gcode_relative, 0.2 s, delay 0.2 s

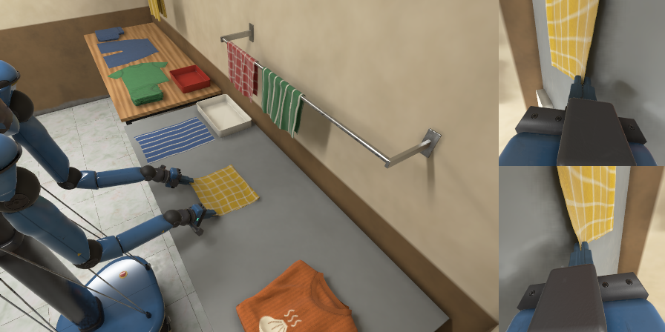R 605 -122 32, 81 15 -56, 55 10 83, 2. L 593 121 32, 81 -15 -56, -56 10 -83, 6. Base. Camera 354 -920 1133, 35 62 -70, 86 -50 -1

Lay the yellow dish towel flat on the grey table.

T1 G91 G1 X0.0 Y0.0 Z0.0 A0.0 B0.0 C0.0 S0.4
T2 G91 G1 X-0.3 Y0.0 Z-0.9 A0.3 B0.4 C0.0 S0.0
